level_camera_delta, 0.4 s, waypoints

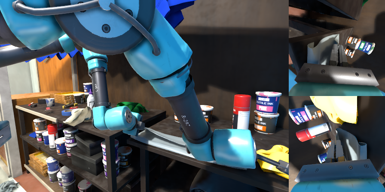R 314 248 459, 56 40 72, -25 91 -32, 2. L -25 251 689, 38 48 79, 28 -87 39, 2. Camera 999, 0 14 99, 100 2 0

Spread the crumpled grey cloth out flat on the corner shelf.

R491438486501499499498 L491437487491502504498
